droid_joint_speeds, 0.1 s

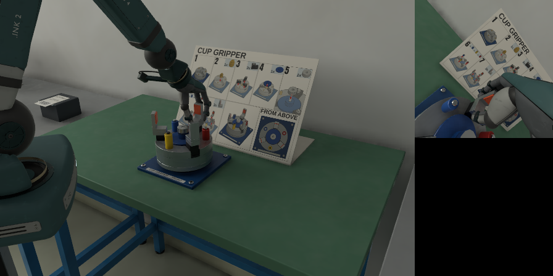R joints -32 15 127 0 -10, 470 266 116, 8 -8 -99, 76 64 1, 30, tips 15 22 124, 24 67 125, 6 67 124. Torso joints 626. Base. Camera 282 -649 505, 21 88 -43, 97 -24 -3

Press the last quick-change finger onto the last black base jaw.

[0.00, 0.03, 0.00, -0.03, 0.00, 0.75, -0.012, -0.111, 0.020, 0.000, 0.060, 0.010, 0.001, 0.050, 0.011, 0.000, 0.000, 0.000, 0.00]
